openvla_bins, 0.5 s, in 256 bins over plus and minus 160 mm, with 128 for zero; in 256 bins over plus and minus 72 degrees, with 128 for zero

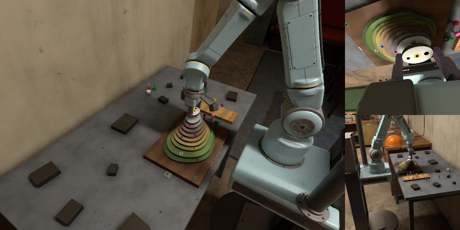R 71 -5 796, -5 76 64, 54 -52 66, 57. Base. Camera 1445, 5 -77 -64

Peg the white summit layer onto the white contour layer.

128 130 129 128 128 128 166 128 128 128
